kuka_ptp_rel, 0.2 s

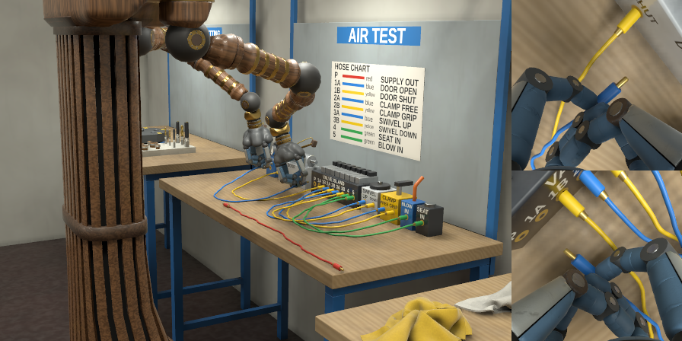R joints -3 75 -110 73 66 -83 -97, 669 104 40, 21 -31 -93, -98 -7 -20, 0, tips 0 35 115, 10 1 157, 0 -6 139, -13 1 158. L joints 58 92 -126 108 66 -49 -119, 646 362 70, 21 0 -98, 98 1 21, 0, tips 0 -34 115, 11 -1 159, 0 7 139, -12 -2 159. Torso joints 464. Base. Camera -643 -2087 628, 45 87 -20, 89 -46 0

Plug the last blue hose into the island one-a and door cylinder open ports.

R: PTP_REL {A1 -0.34, A2 -0.50, A3 0.67, A4 -2.79, A5 0.89, A6 0.53, A7 -2.54}
R: SET_thumb({thumb_x 0.0, thumb_y -1.0, thumb_z -1.6})
R: SET_middle({middle_x 0.0, middle_y 1.0, middle_z 1.8})
